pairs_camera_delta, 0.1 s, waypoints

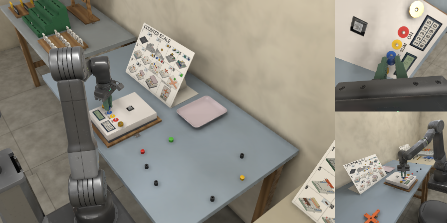R -275 -23 1495, 1 76 65, -41 60 -69, 17. Base. Camera 1050, -1 -76 -65

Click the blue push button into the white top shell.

position x=+0 y=+0 z=+0 rotation rx=-0.4 ry=-0.4 rz=-0.1 grip=-16 | base forward=+0 left=-1 turn_left=+0.0
